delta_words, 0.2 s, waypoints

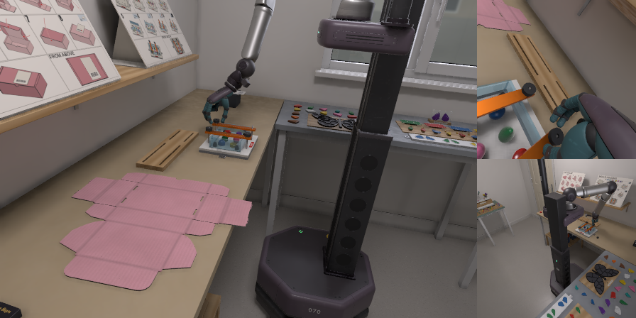R -58 429 1299, 1 100 0, -96 1 -28, 35, tips 15 22 124, 24 71 125, 7 72 125, -10 40 66, -21 39 60. Base. Camera 1294, 3 42 91, 100 -7 0

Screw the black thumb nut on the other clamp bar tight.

R away 8 ccw 53 open 1t500500500i500500500m500501500r500500500l500500499 B500500499
